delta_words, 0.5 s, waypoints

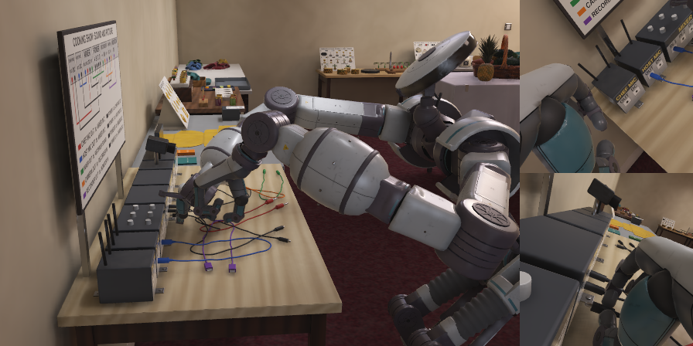R -262 669 1650, -29 89 35, -1 -37 93, 0, tips 25 43 133, 29 67 136, 9 56 78. L -91 471 1122, 0 100 0, 96 0 -29, 6, tips 24 -39 133, 26 -77 135, 9 -54 93. Base. Camera 702, 0 30 95, 100 0 0

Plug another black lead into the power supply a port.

R left 6 up 2 cw 1 tipright 1t501508495i500493495m500501499 L right 0 ccw 1 close 1t499501500i500500500m500500500 B500500500
